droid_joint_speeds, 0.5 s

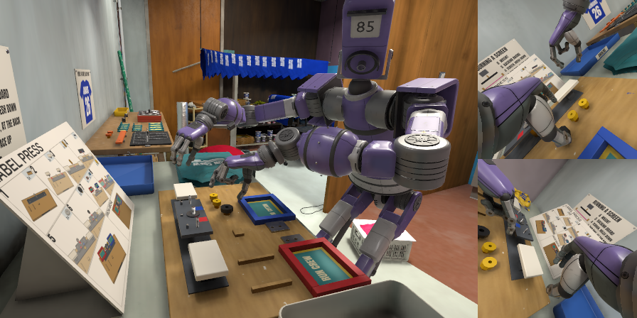R joints 92 56 -53 102 56 -50 9, 646 -223 129, 37 -2 -93, 81 50 31, 45, tips 15 17 124, 24 77 125, 6 77 125, -10 40 66. L joints 109 30 -89 107 26 -51 61, 584 -57 83, 33 -18 -93, -75 55 -37, 49, tips 15 -4 124, 15 -91 125, 6 -44 75, -10 -40 66. Torso joints 325. Base. Camera 954 562 390, -53 -80 -29, -84 54 3

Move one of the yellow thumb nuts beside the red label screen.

[0.00, 0.00, 0.00, 0.00, 0.00, 0.00, 0.00, 0.53, 0.000, 0.000, 0.000, 0.000, 0.000, 0.000, 0.000, 0.000, 0.000, 0.000, 0.000, 0.000, 0.00, 0.00, 0.00, 0.00, 0.00, 0.00, 0.00, 0.00, -0.001, 0.029, -0.002, 0.016, -0.028, -0.002, 0.000, -0.114, 0.099, 0.000, 0.000, 0.000, 0.000, 0.000, 0.000, 0.000]
